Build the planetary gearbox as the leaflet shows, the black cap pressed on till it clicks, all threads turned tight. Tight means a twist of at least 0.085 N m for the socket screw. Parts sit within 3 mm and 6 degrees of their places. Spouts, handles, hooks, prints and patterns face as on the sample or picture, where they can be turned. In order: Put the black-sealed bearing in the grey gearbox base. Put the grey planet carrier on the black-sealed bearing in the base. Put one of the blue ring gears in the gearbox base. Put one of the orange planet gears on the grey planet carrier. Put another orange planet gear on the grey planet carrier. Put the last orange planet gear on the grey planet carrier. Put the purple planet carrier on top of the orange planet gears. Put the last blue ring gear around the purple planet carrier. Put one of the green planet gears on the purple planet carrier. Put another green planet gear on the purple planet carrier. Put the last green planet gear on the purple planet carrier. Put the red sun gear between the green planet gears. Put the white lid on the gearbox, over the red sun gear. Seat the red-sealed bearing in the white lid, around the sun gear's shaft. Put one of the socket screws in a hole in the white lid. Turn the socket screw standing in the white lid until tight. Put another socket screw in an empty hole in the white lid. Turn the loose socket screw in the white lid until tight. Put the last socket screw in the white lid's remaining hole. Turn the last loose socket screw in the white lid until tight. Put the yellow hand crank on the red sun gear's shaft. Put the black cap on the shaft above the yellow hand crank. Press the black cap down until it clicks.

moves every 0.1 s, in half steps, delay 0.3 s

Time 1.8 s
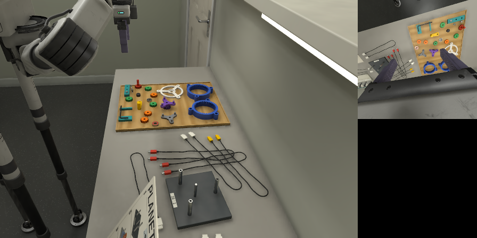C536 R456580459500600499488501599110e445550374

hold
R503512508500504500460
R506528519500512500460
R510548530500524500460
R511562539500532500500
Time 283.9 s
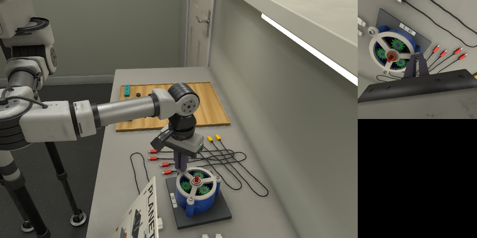C536 R503642380501600499410501544009e417581352

R500500500500532500500
R500500500501562498500
R500500500501564498500
R500500500500550500500
R500500500500528500500
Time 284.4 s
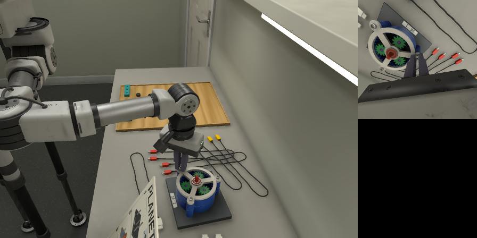C536 R503642380501600499412501547008e417581352

hold
hold
R500500500500502500510
R500500500500502500508
hold
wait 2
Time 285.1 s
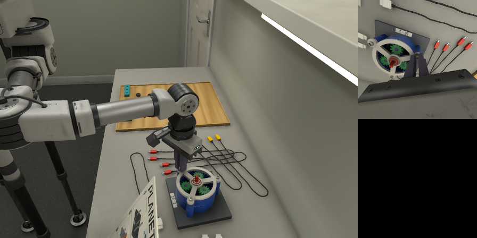C536 R503642380501600499430502571008e417581352

hold
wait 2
R500476500
R498456504500498500500
R491452522500486500500
R483466543500472500500e496490500
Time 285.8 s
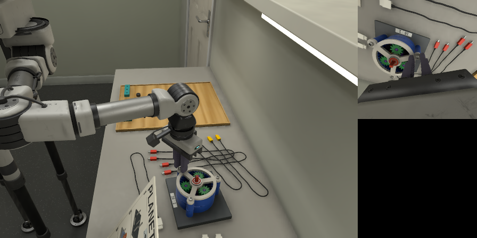C536 R503642380501600499430502571016e417581352

R477482558500464500500e500500500
R476494562502462501540
R476500562502460501540
R476508562500460500540
R476508562500460500540
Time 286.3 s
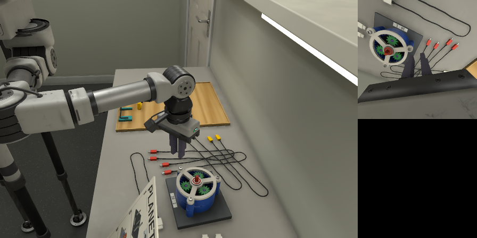C536 R500633388502600499419502559016e416577352

R476508562500460500540
R476506562502460501540
R476508562500460500527
R476508562499460502500
R474508561499460502500
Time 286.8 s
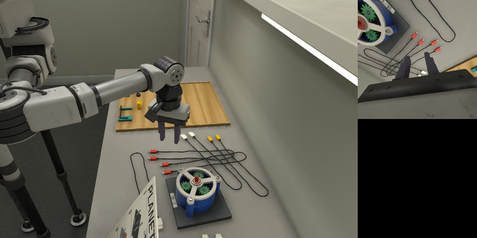C536 R494634404502600500404502527043e418578352

R474506561502460501500
R476506562502460501500
R476506560500460500500e531512514
R476508562500460500500
R476508562500462500500
